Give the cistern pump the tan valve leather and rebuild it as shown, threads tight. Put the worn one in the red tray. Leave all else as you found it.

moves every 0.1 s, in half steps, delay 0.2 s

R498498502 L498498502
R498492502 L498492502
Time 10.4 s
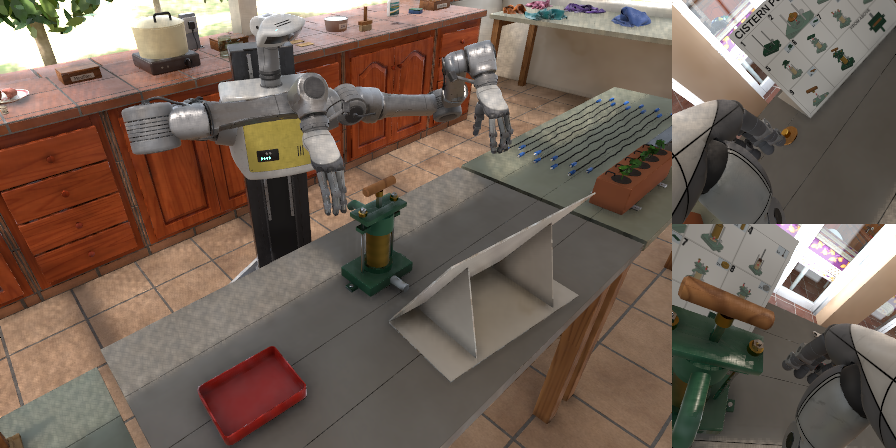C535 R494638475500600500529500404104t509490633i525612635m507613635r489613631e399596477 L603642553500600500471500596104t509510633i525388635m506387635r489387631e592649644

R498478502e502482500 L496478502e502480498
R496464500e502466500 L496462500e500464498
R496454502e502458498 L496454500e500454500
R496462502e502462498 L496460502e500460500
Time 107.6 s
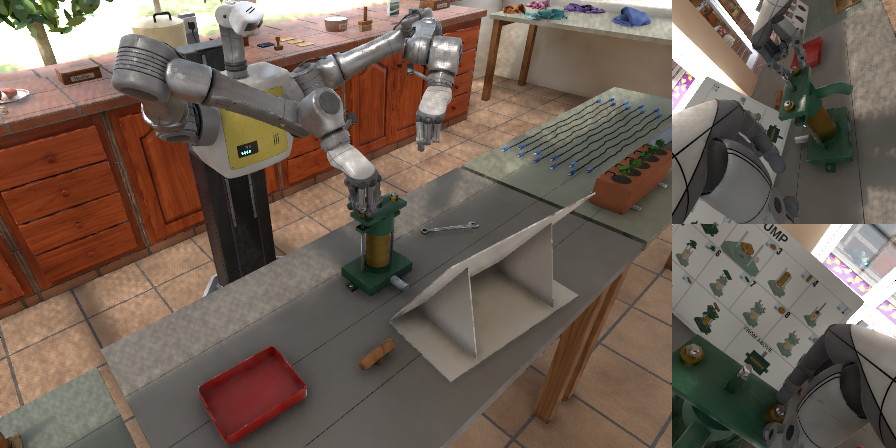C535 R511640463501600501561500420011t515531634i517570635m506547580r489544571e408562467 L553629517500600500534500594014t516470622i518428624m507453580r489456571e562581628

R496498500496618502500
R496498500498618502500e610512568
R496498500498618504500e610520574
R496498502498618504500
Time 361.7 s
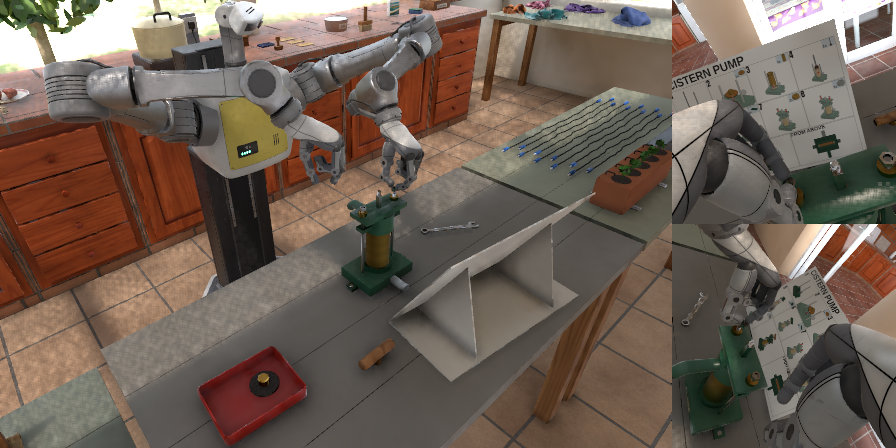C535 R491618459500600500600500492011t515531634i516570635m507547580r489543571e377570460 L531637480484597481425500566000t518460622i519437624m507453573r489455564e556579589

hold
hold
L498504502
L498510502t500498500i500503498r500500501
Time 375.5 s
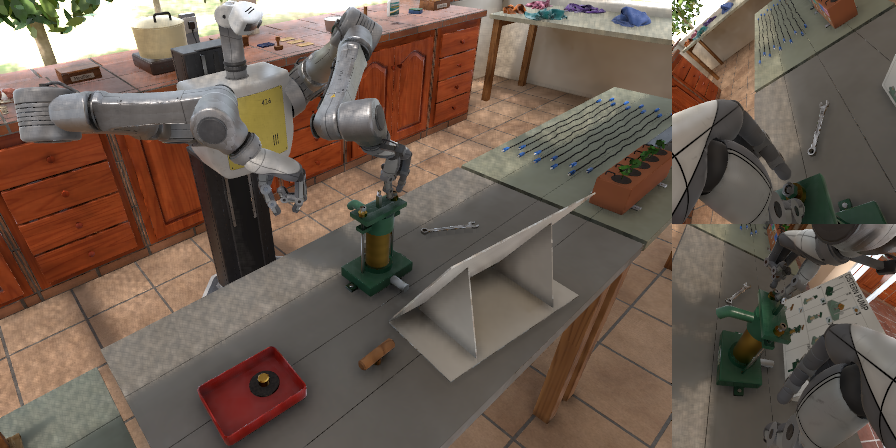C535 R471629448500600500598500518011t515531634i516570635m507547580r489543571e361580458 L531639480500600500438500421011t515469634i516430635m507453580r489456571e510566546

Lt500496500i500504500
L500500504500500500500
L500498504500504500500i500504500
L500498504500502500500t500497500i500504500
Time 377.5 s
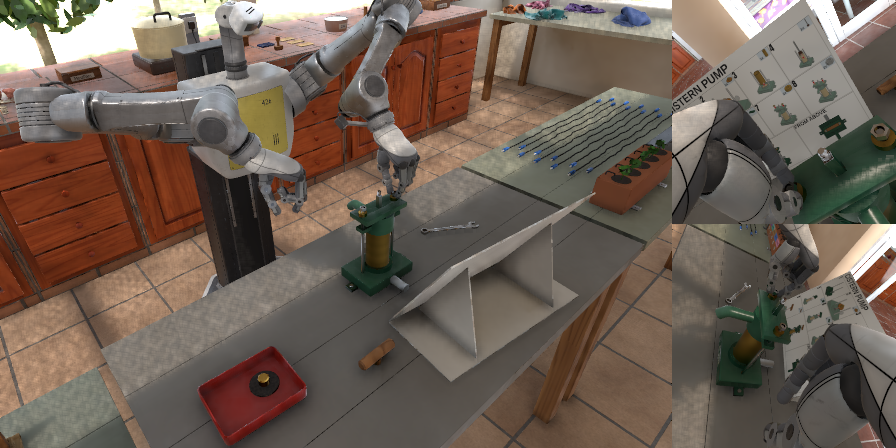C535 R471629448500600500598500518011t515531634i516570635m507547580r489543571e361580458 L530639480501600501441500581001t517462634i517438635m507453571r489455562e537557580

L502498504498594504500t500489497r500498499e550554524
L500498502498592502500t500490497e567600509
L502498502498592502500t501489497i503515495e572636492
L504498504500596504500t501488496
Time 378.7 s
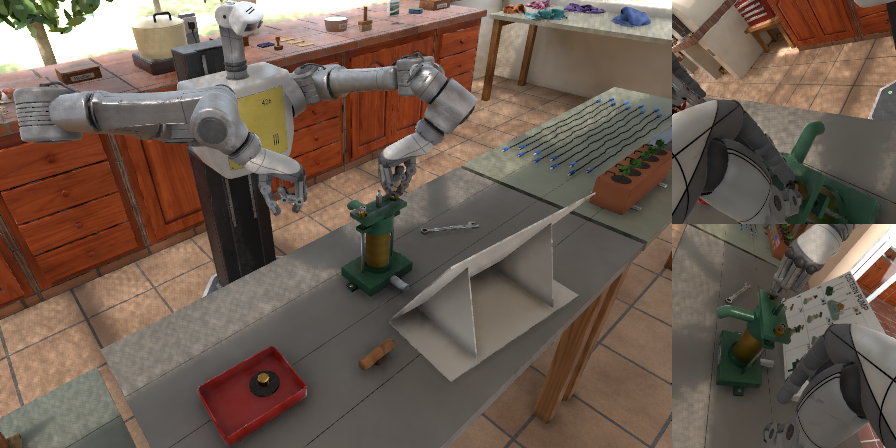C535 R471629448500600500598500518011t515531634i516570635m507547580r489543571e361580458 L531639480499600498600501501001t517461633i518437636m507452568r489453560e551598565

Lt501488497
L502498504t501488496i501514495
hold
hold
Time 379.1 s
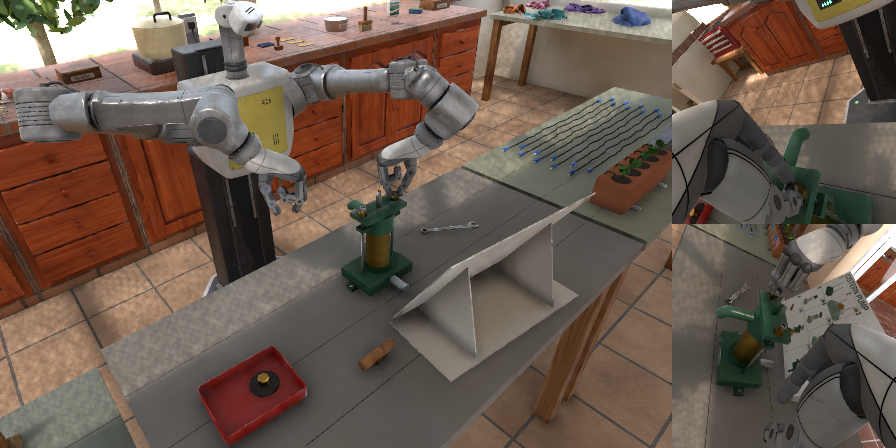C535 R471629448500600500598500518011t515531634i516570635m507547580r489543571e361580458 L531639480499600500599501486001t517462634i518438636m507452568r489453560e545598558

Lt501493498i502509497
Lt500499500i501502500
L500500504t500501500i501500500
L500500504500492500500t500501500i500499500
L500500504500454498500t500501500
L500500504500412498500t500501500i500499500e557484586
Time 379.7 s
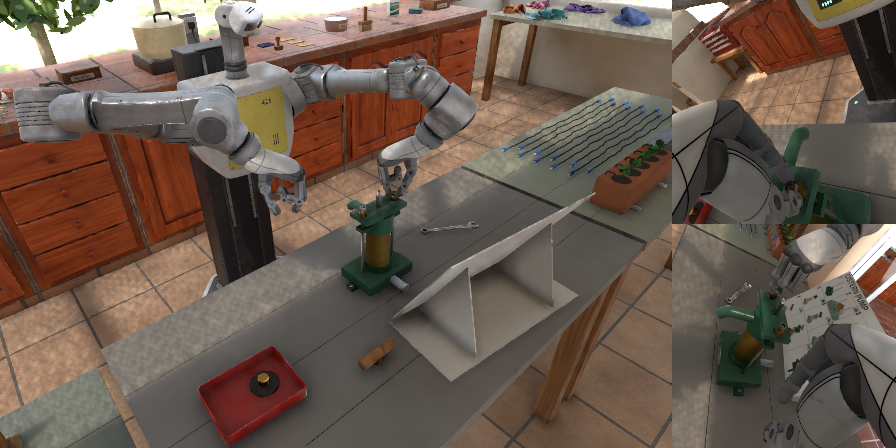C535 R471629448500600500598500518011t515531634i516570635m507547580r489543571e361580458 L531639480499600500599501487002t516462634i518436636m507452568r489453560e545598557

L500498506498388500500t499504500i499496499
L500496506496382502500t499505500i499494499m500502503r500502504e547452611
L500496504496384502500i498495499m499501508r500501505
L498496504496388500500i499498500m499500506r500501506
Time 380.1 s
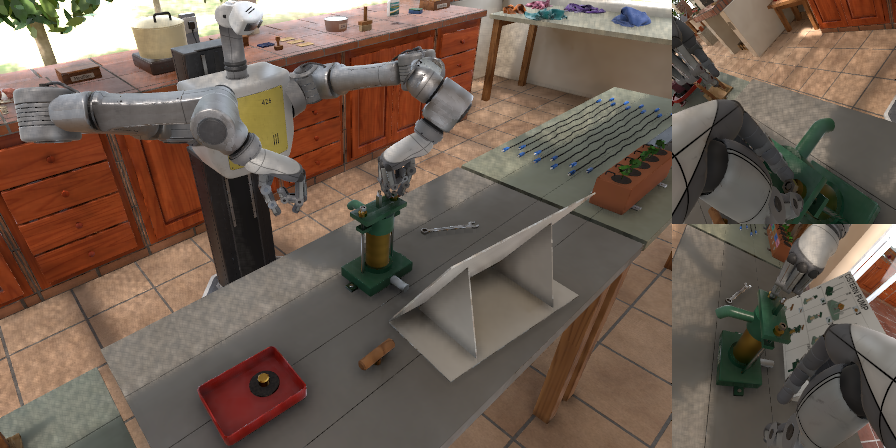C535 R471629448500600500598500518011t515531634i516570635m507547580r489543571e361580458 L531639480501600502593498537006t516464634i518433636m507452568r489453560e554594572

L496496504496396500500m500500504r500501506e482410556
L494496502496406500500i500502500m500500502e460398529
L496496502496412500500m500500502r500502504
L496498504496412498500m500500502e453430494
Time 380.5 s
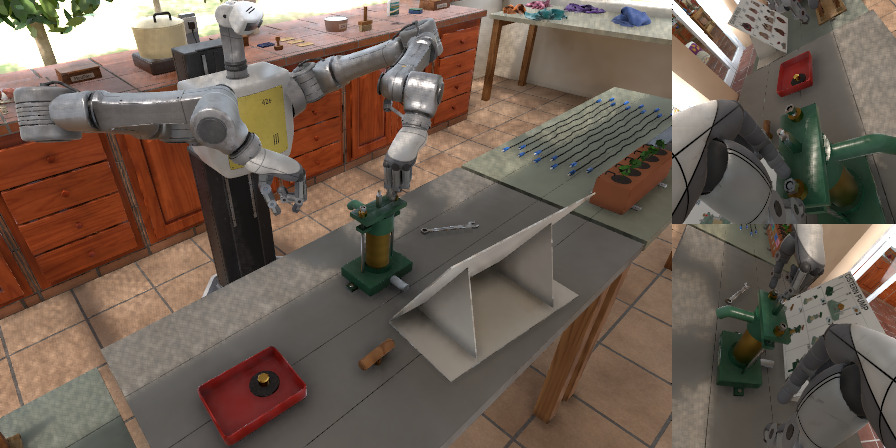C535 R471629448500600500598500518011t515531634i516570635m507547580r489543571e360580458 L531639480500600502538498592011t516468634i516429635m507453575r489455567e556578588

L498500504498410498500m500500502
L498498502498404498500m500500502r500500501e455462459
L500498502498392498500m500500502
L498498502500384498500m500500502e428466421
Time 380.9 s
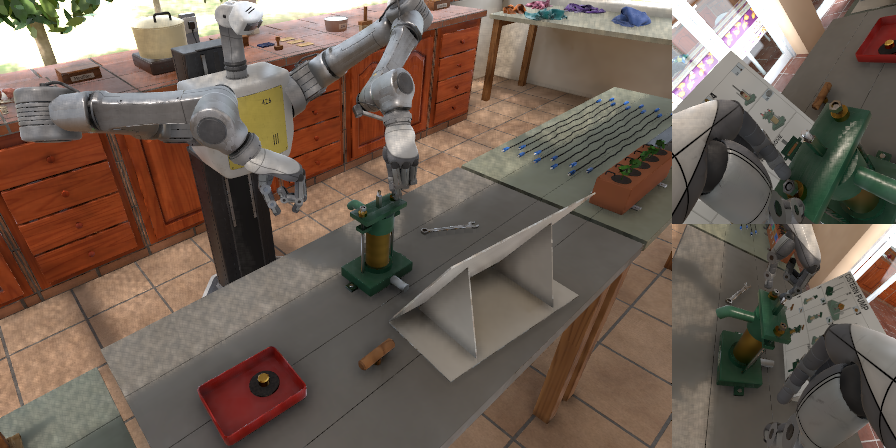C535 R471629448500600500598500518011t515531634i516570635m507547580r489543571e361580458 L531639480500600501476499597010t516468634i516430635m507453577r489457571e547563588

L498498500500382498500m500500502
L498496500502382498500e408482401
L498496502502382498500
L498498504502382498500
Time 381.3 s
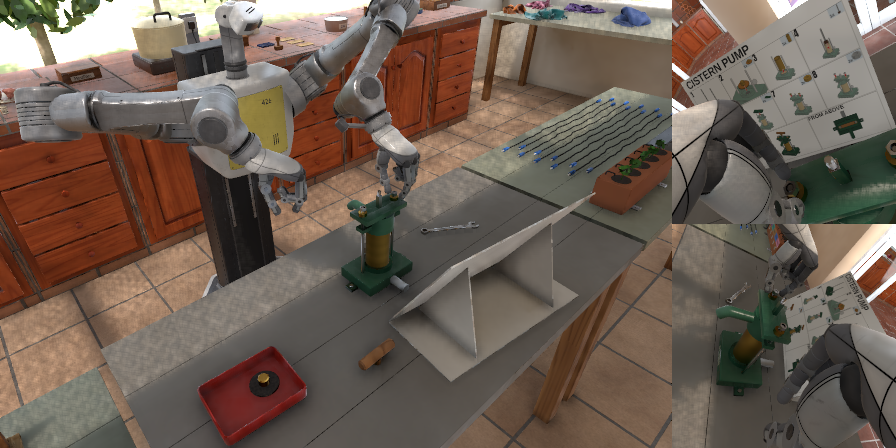C535 R471629448500600500598500518011t515531634i516570635m507547580r489543571e361580458 L531639480499600499414499551010t516468634i516430635m507454579r489456571e534556575

L498498504504382498500e418532402
L498498504504382498500e418542404
L496496502504384498500
L496498502502412498500
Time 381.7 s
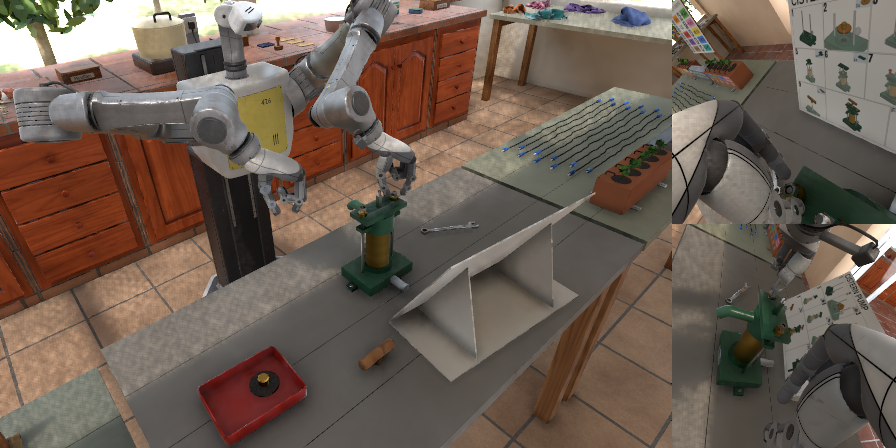C535 R471629448500600500598500518011t515531634i516570635m507547580r489543571e361580458 L531639480499600499405499470010t516468634i516430635m507454580r489456571e517558557

L498500504502456500500
L500498506502488500500
L498498506
Lt500501500
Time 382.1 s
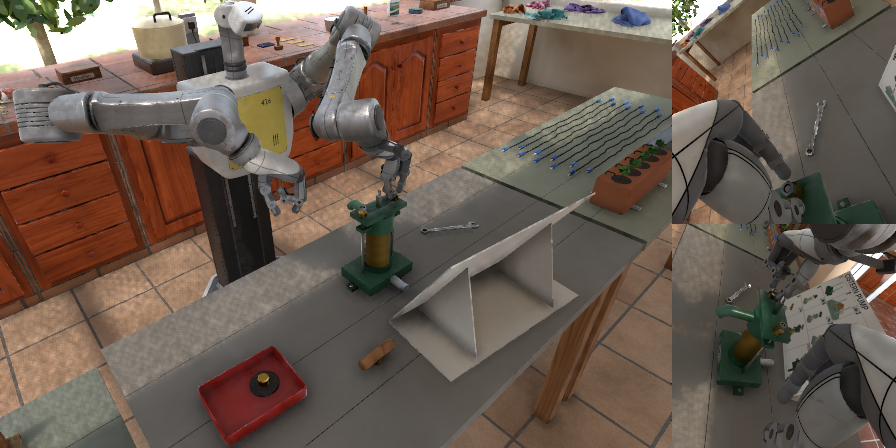C535 R471629448500600500598500518011t515531634i516570635m507547580r489543571e361580458 L531639479500600499438500421010t516468634i516430635m507454580r489456571e509566546

Lt500498500i500504500
L500500502500498500500t500497500i500505500
hold
L500498504500502500500t501497500i501505500
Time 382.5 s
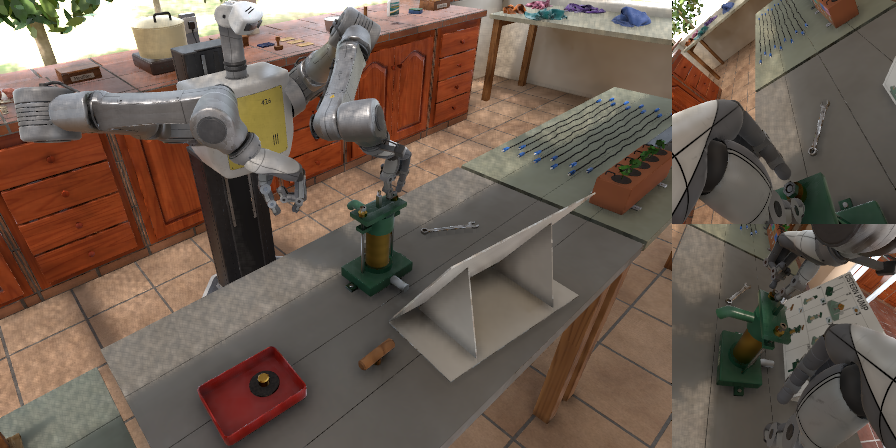C535 R471629448500600500598500518011t515531634i516570635m507547580r489543571e361580458 L530639480500600500439500421010t515468634i516431635m507454580r489456571e509566545

Lt501497500i501505500
Li501505500
L500498502500506500500t501497501i500500499
L500498502500514500500t500499500i500504499
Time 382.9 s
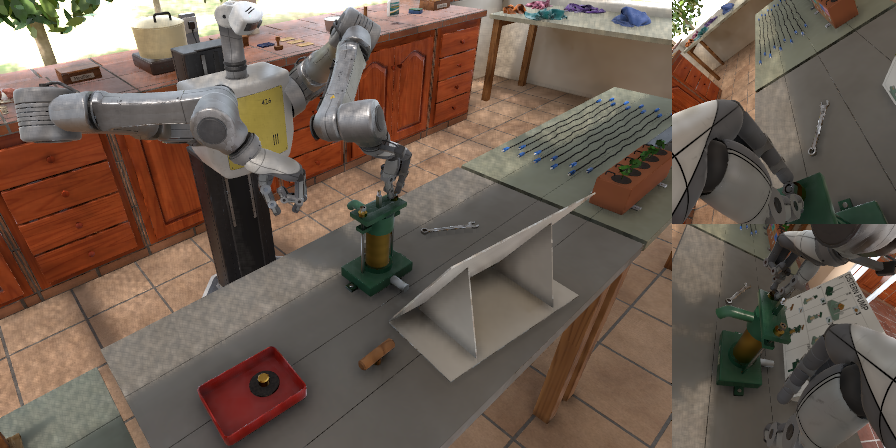C535 R471629448500600500598500518011t515531634i516570635m507547580r489543571e361580458 L531639480500600500438500421003t516464634i517436636m507454580r489456571e509566545

L500498504498528500500t500493498i501510497m500499498r500500498e501484512
L500498504498542500500t501489496i503515495m500500496r500500497
L500498504500564500500t501488495i503516494r500500497
L500498502500588500500t501486496m500500497r500500497
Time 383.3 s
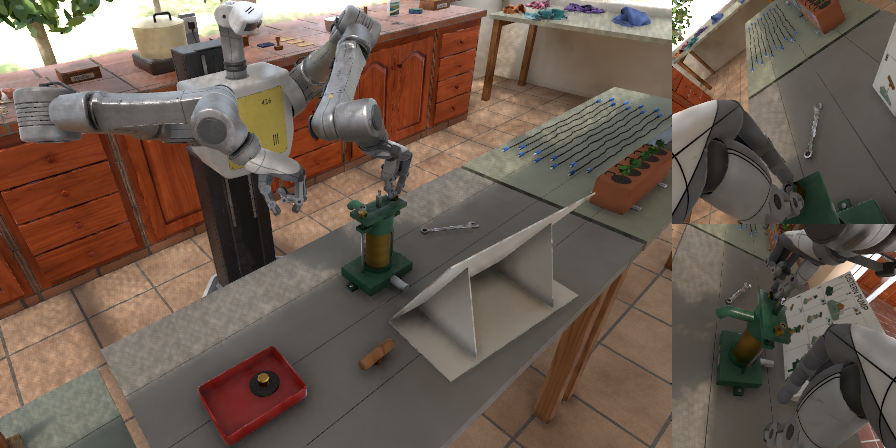C535 R471629448500600500598500518011t515531634i516570635m507547580r489543571e361580458 L531639480500600500431500428002t516463634i517437636m507453579r489456571e509564547

L500496502498604500500t501486496m500500497r500500497
L498496504498608500500t501486496i502514495m500500497r500500497e560466578
L498498504498610502500t501486495m500500497r500500497
L500498504498610502500t501486495m500500497r500499497e577494584
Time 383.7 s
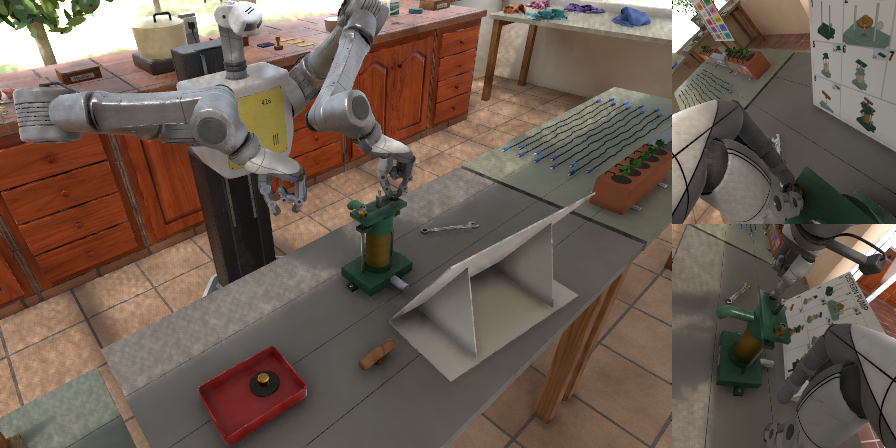C535 R471629448500600500598500518011t515531634i516570635m507547580r489543571e361580458 L531639480501600501402501478001t516463634i518439635m507453575r489456567e516556557

L500498504498608502500t501487496i502515495m500500497r500499497
L500498504498608502500t501487496m500500497r500499497
L500498504498610502500t501487496m500499497r500499498e582536578
L500498506498610504500t501487496r500499498
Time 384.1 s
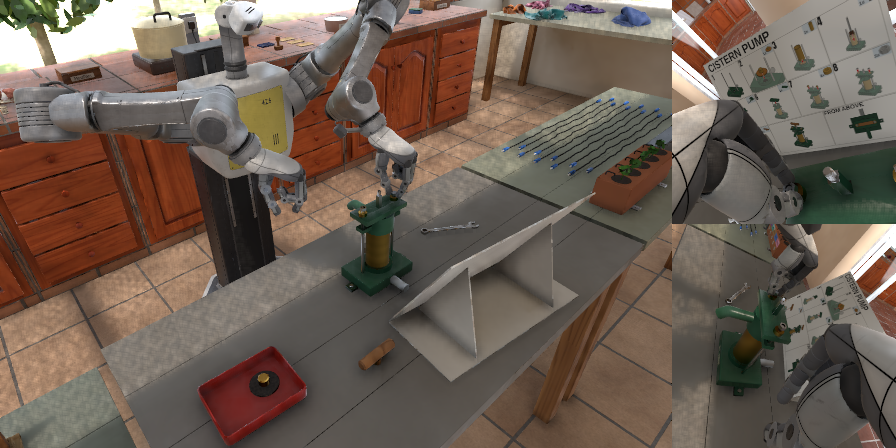C535 R471629448500600500598500518011t515531634i516570635m507547580r489543571e361580458 L531639480501600501415500553001t516462634i518438636m507453571r489456563e531554574

L500498506498604504500t501487496m500499498r500499499e554538548
L502498504498594504500t501488496r500499499
L502498504498588502500t501489496e559578515
L502498502498590502500t501488496e576626502
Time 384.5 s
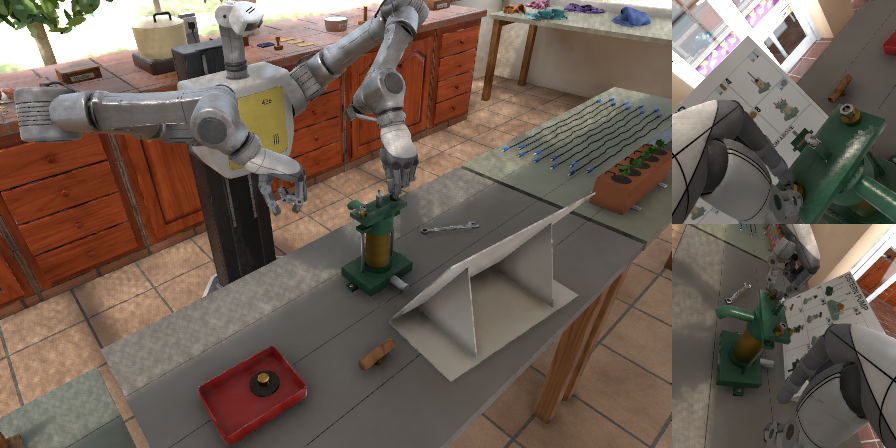C535 R471629448500600500598500518011t515531634i516570635m507547580r489543571e360580458 L530639480501600501477499597001t517461634i517437636m507452568r489454561e544561587

L504498504500592504500t501487496i503516494e565636483
L504498504500598504500t501487496
L502498504502604502500t501487496
L500498504502610502500t500488496
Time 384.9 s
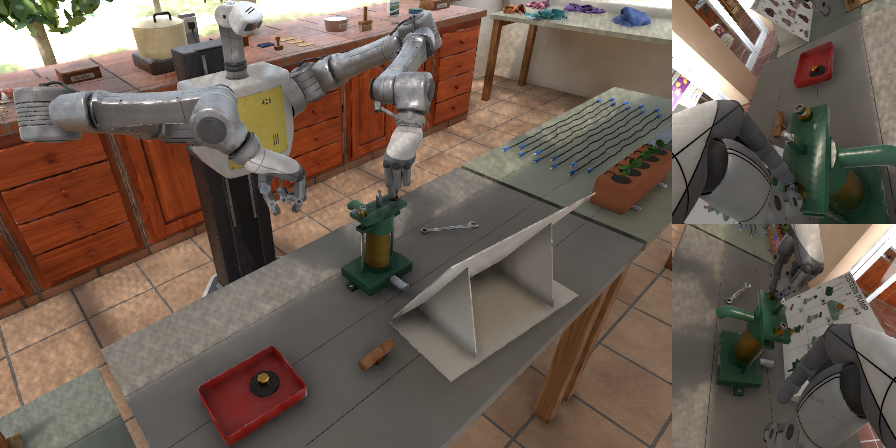C535 R471629448500600500598500518011t515531634i516570635m507547580r489543571e360580458 L530639480501600500540500592001t516462634i517438636m507452568r489454560e557580588

L502498504502610502500t500488496e463556390
L502498502502610502500t500488496
L500498502504608502500t500489497e420518378
L500500504504576500500t500489497
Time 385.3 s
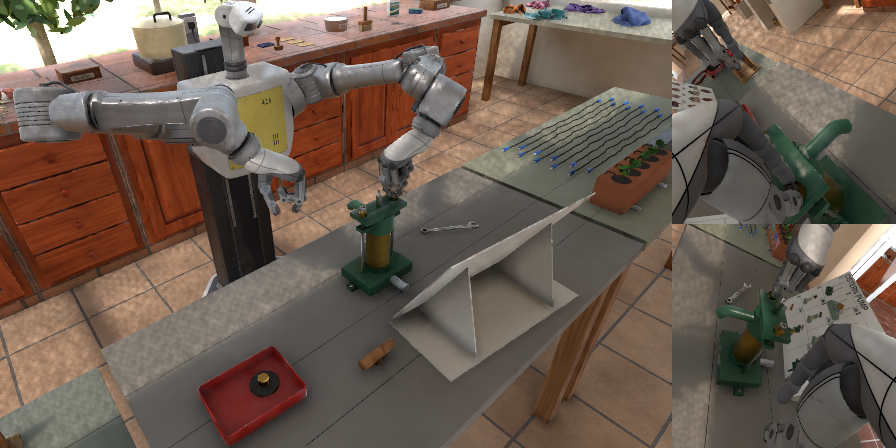C535 R471629448500600500598500518011t515531634i516570635m507547580r489543571e361580458 L531639480501600499592500539001t517461634i518437636m507452568r489454560e556596573

Lt500489497
Lt500489496
L502498506502500500500t500489496
L500498504t500489496
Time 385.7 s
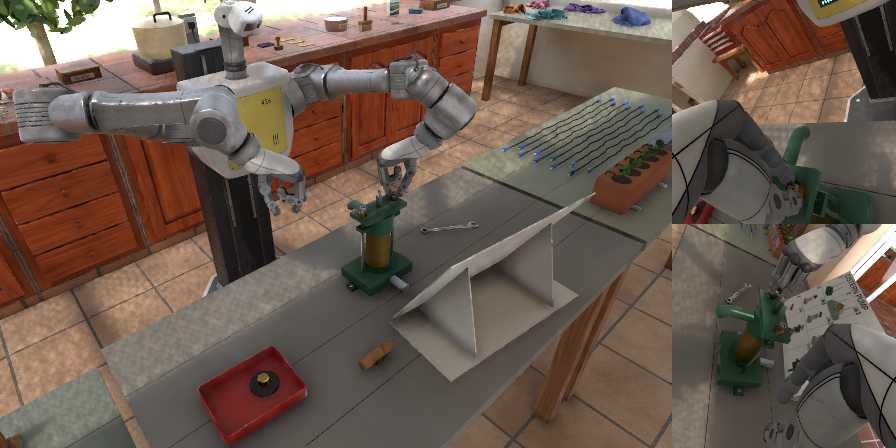C535 R471629448500600500598500518011t515531634i516570635m507547580r489543571e361580458 L531639480499600499599500486001t517461634i518437636m507452568r489454560e546598558

Lt500490497i502514495
Lt500496499i501506498
L500498504502498498500t500499500i500499500
Lt500501500
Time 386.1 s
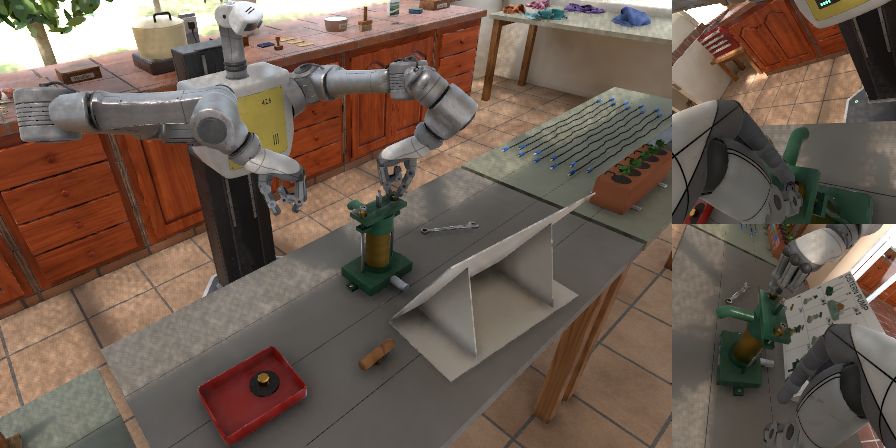C535 R471629448500600500598500518011t515531634i516570635m507547580r489543571e361580458 L531639480499600499599501486001t517462634i518437636m507452568r489454560e545598558

L500500504500496500500
L500500504500464500500t500501500i500500499e522494530
L500500504500418500500t500502500i500498500
L502498506500390500500t499506500i499493500m500500502r500501502e560470606
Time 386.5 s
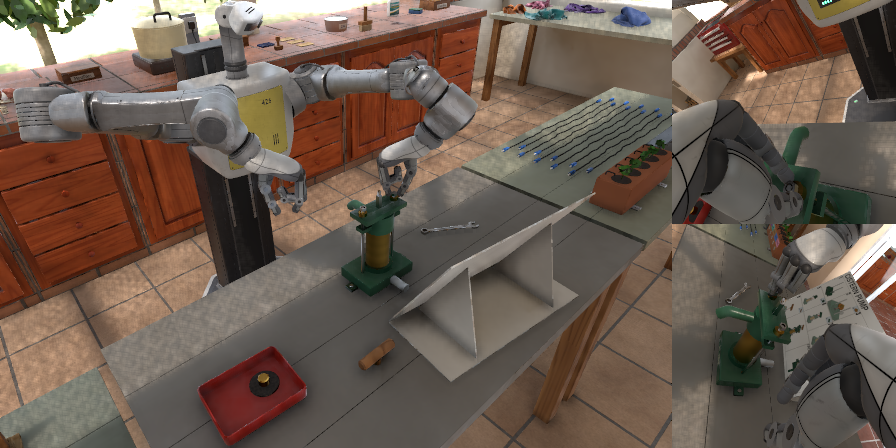C535 R471629448500600500598500518011t515531634i516570635m507547580r489543571e361580458 L531639480500600500599500487003t516463634i518435636m507452568r489454560e545598558

L500498506498384500500t499506500i499493499m500501505r500501506
L498496504496386500500i498495499r500502508e528438598
L496496502496388500500t500501500i499500499m499501507r500502507
L498496504496396500500m499500505r500501505
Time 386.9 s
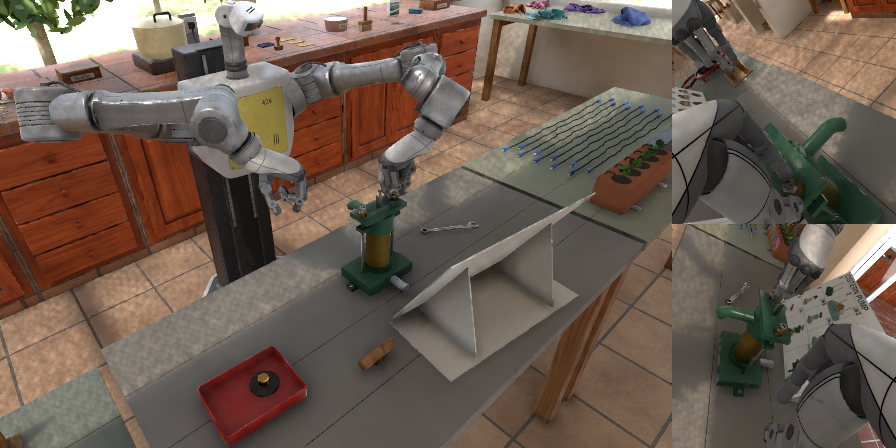C535 R471629448500600500598500518011t515531634i516570635m507547580r489543571e360580458 L531640480501600502585498552011t516468634i517430636m507452570r489455562e556592576

L496498504496406502500i500502500m500499504e465402535
L498498504496412500500m500500502r500500502
L498496504496412498500m500500502
L498498502498410498500m500500502
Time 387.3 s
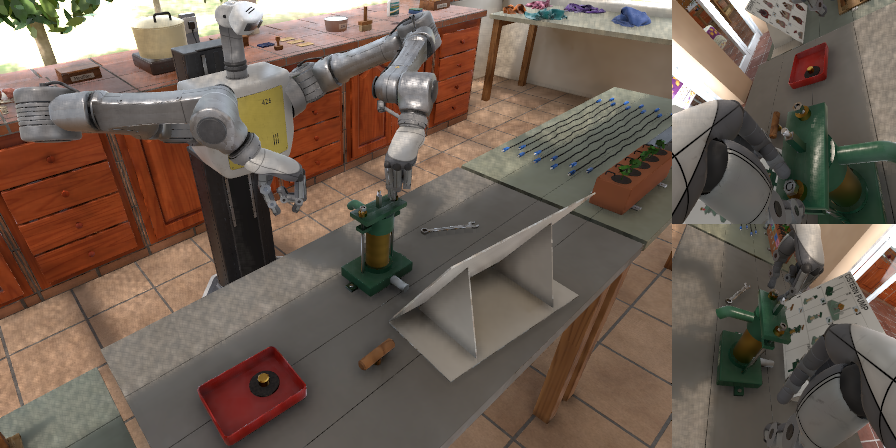C535 R471629448500600500598500518011t515531634i516570635m507547580r489543571e361580458 L531640480500600501528499596012t515469634i516429635m507453576r489456570e554574589

L498498502498404500500i500501500m500500502e455460463
L498500502498394498500m500500502
L498498500498386498500e430464425
L498498500500384498500
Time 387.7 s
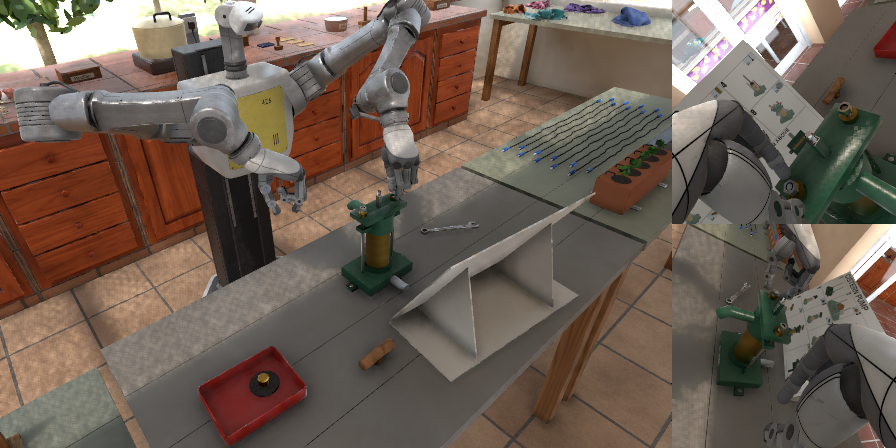C535 R471629448500600500598500518011t515531634i516570635m507547580r489543571e361580458 L531639480499600501465499594011t515469634i516430635m507453578r489456571e544561587

L500496500502382496500e408480403
L500498502502382496500
L500498504502382496500e412512400
L498498504502382498500
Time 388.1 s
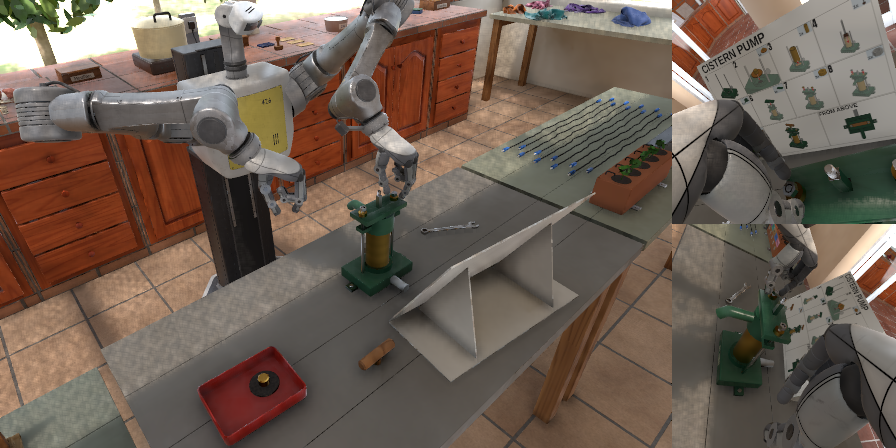C535 R471629448500600500598500518011t515531634i516570635m507547580r489543571e361580458 L531640480499600499408499538011t515469634i516430635m507453580r489456571e529555572

L498498504504382498500e422542404
L498498504504382500500
L496498502502398500500m500500501e452562423
L498498502502442498500
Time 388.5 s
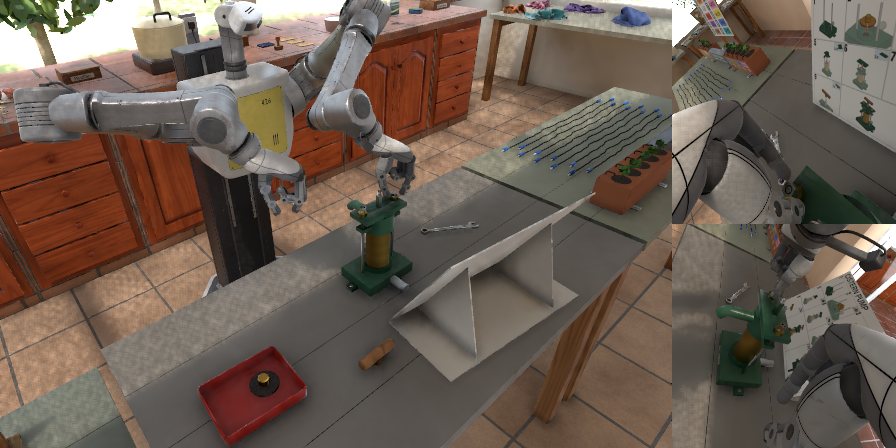C535 R471629448500600500598500518011t515531634i516570635m507547580r489543571e361580458 L531639480500600499410499457011t515469634i516430635m507453580r489456571e514558554

L498498504502480498500
hold
hold
Lt500498500i500503500
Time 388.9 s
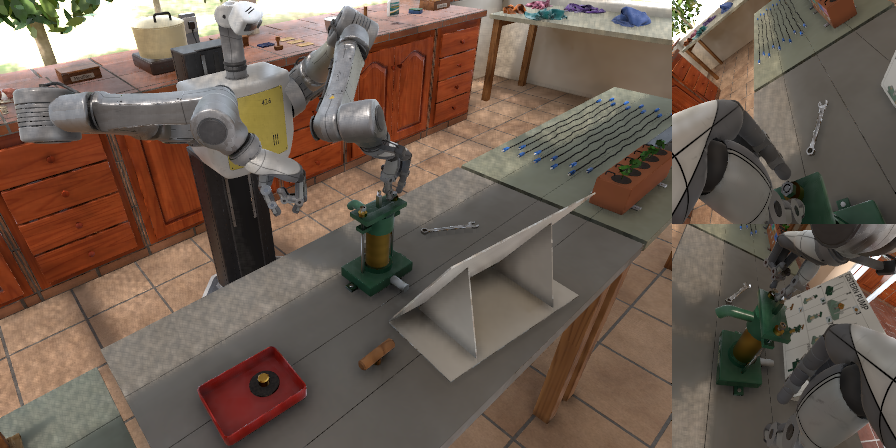C535 R471629448500600500598500518011t515531634i516570635m507547580r489543571e361580458 L531639480500600500439500421011t515469634i516430635m507453580r489456571e507565545

L502500502500498500500t501496500i501505500
L502498502500500500500
L500498504500504500500t501496500i501505500
L498498504500502500500t500497500i500505500
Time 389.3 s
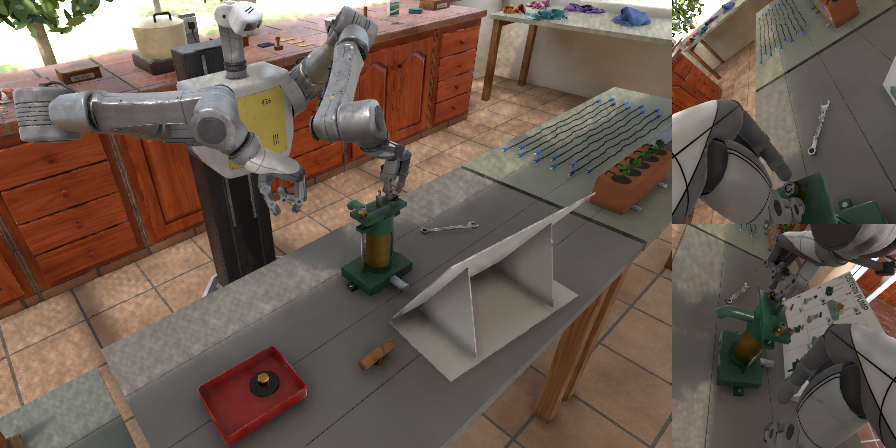C535 R471629448500600500598500518011t515531634i516570635m507547580r489543571e361580458 L531639480500600500439500421008t516467634i517433635m507453580r489456571e507566545

Lt500497500i500505500
L500498504500508500500t501496501i499500500
L500498504500520500500t500496499i501505498m500500499
L500498504500536500500t501491497i502511496m500500497r500500497
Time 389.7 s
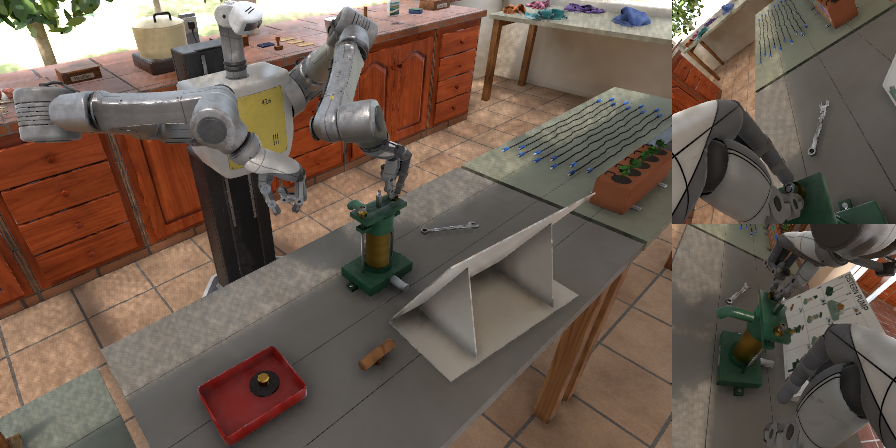C535 R471629448500600500598500518011t515531634i516570635m507547580r489543571e361580458 L531639480500600500438501421003t516464634i517437636m507453580r489456571e507566545

L500498504498550500500t501487495i503516495m500500496
L500498504498574500500t501487496r500500497e523462544
L500498504498596500500t501486495m500500497r500500497
L500498504500606500500t501486496m500500497r500500497
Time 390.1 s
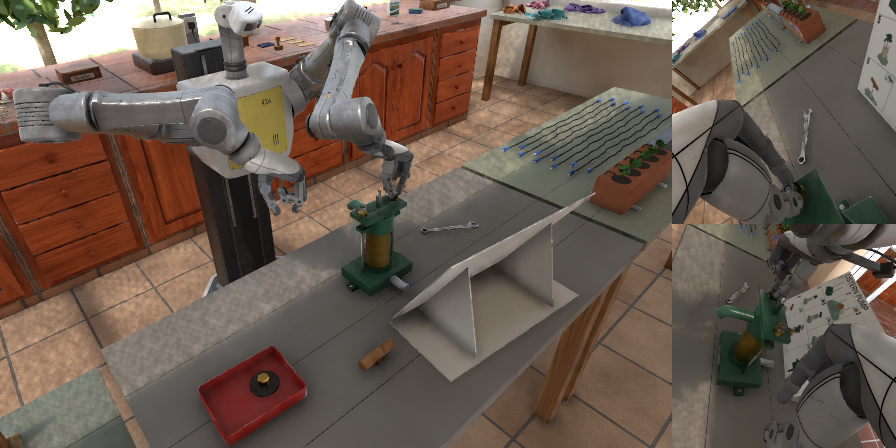C535 R471629448500600500598500518011t515531634i516570635m507547580r489543571e361580458 L531639480500600501422501438001t516463634i517438635m507453578r489456569e510562549

L500498504500608502500t501486495m500500497r500500497e564472577
L500498504498610502500t501486495m500500497r500499497
L498498504498610502500t501486496m500500497r500499497
L498498504498610502500t501486496m500500497r500499497e585518584
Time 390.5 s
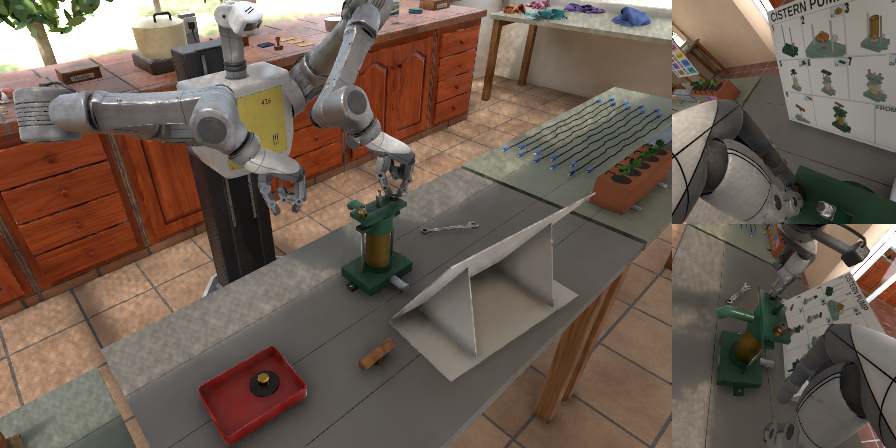C535 R471629448500600500598500518011t515531634i516570635m507547580r489543571e361580458 L531639480501600501400501505001t516463634i518439636m507453574r489456565e519553563

L500498504498610502500t501487496m500500497
L500498506498608502500t501487495i502515494m500500497r500499498e576536572
L502498506498606504500t501487496m500499498
L502498504498600504500t501488496m500499498r500499499
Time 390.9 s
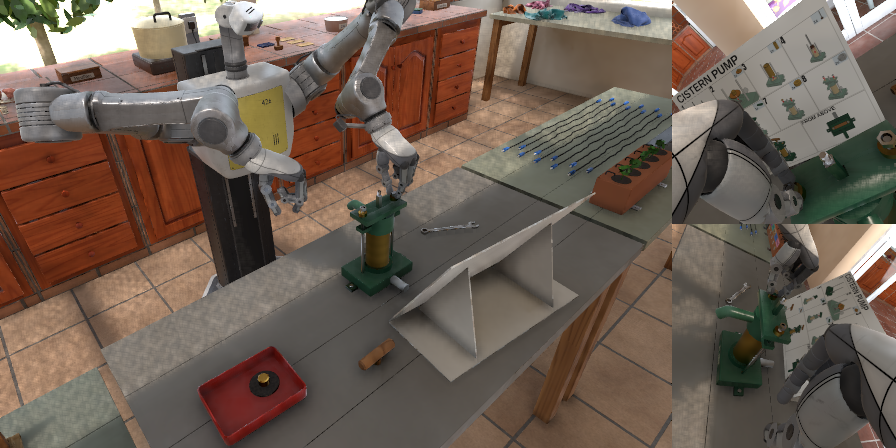C535 R471629448500600500598500518011t515531634i516570635m507547580r489543571e361580458 L530639480501600501433500574000t516462634i518438636m507453570r489455562e536555580

L502498504496592504500t501488496m500499499r500499499
L500498502498590502500t501488496e567594511
L502498502498592502500t501488496e578636494
L504498504500596502500t501487496
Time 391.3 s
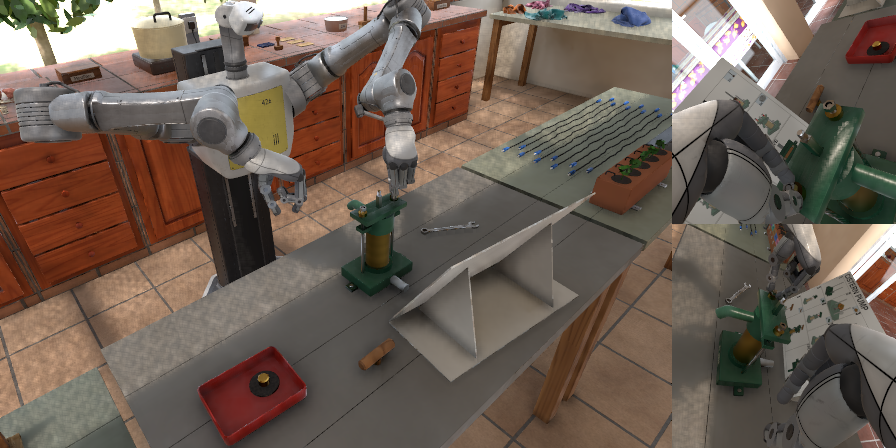C535 R471629448500600500598500518011t515531634i516570635m507547580r489543571e360580458 L530640480501600500499500600001t517462634i518438636m507452568r489454560e547563589

L504498504500600502500t501486496i502514495
L500496504502606502500t501487496
L502498504502610502500t501487496
L502498502502610502500t501488496i502516494e457556385
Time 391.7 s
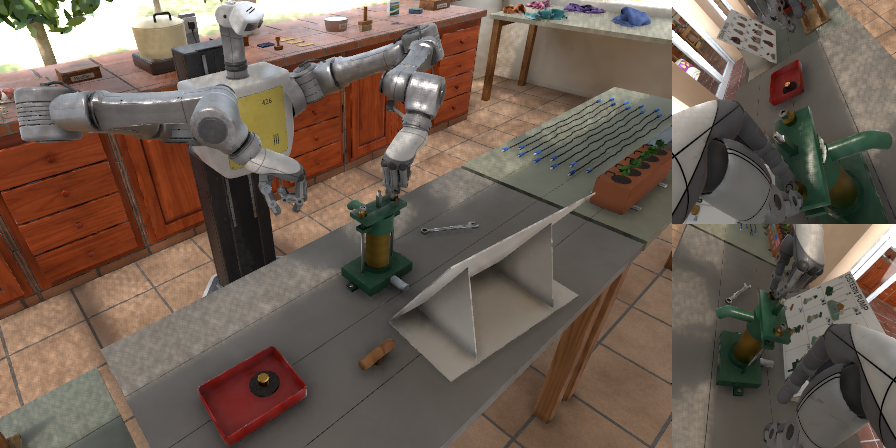C535 R471629448500600500598500518011t515531634i516570635m507547580r489543571e360580458 L531639480501600499562500578001t517462634i518438636m507451568r489453560e558586585

L500498502504610502500
L500498504504596500500t501489496e425508385
L500500504504558500500t501489496
Lt501489496
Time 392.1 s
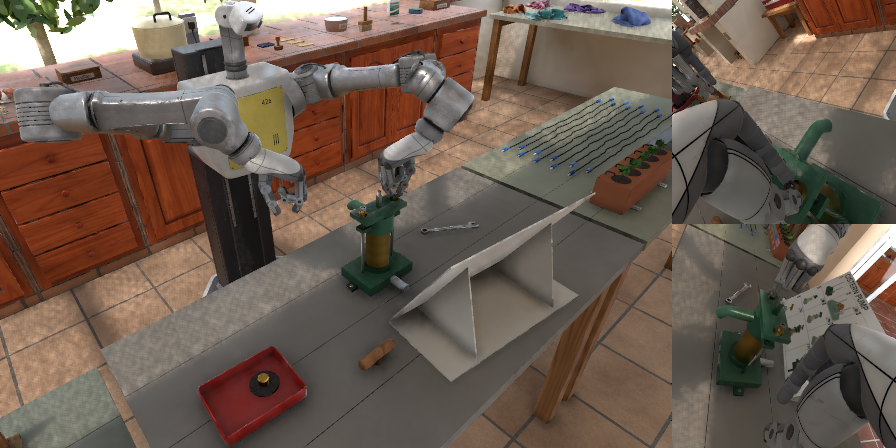C535 R471629448500600500598500518011t515531634i516570635m507547580r489543571e361580458 L531639480500600498599500512000t517461634i517437636m507451568r489454560e551598566

Lt501488496
Lt501488496
Lt501492498i502511497
Lt500498499i500503499
